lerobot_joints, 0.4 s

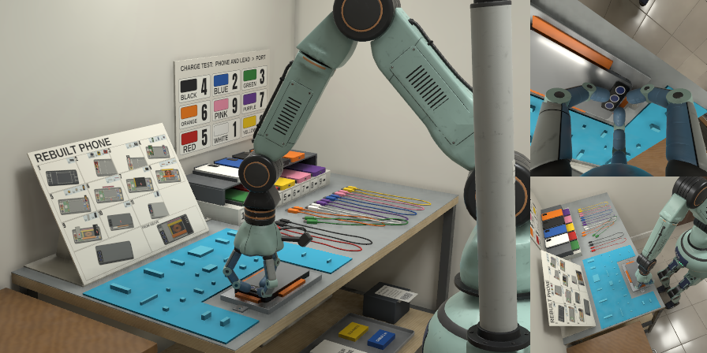R joints -14 28 120 -7 24 -70, 403 102 23, 3 -1 -100, -1 100 -1, 25, tips 0 -22 133, 17 11 131, -17 11 133. Torso joints 290. Base. Camera -320 1192 614, 53 -81 -26, -84 -55 1
{"j1.pos": -14.2, "j2.pos": 28.1, "j3.pos": 119.5, "j4.pos": -6.7, "j5.pos": 24.3, "j6.pos": -70.2, "grip.pos": 18, "thumb_x.pos": 0.0, "thumb_y.pos": -22.0, "thumb_z.pos": 132.8, "index_x.pos": 16.9, "index_y.pos": 11.1, "index_z.pos": 131.4, "middle_x.pos": -16.7, "middle_y.pos": 10.9, "middle_z.pos": 132.6, "t1.pos": 290.2, "forward.pos": 0.0, "left.pos": 0.0, "turn_left.pos": 0.0}

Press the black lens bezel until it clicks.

{"j1.pos": -14.2, "j2.pos": 28.1, "j3.pos": 119.5, "j4.pos": -6.6, "j5.pos": 24.3, "j6.pos": -70.2, "grip.pos": 25, "thumb_x.pos": 0.0, "thumb_y.pos": -26.8, "thumb_z.pos": 132.8, "index_x.pos": 22.3, "index_y.pos": 12.7, "index_z.pos": 132.7, "middle_x.pos": -21.7, "middle_y.pos": 13.9, "middle_z.pos": 132.6, "t1.pos": 290.2, "forward.pos": 0.0, "left.pos": 0.0, "turn_left.pos": 0.0}
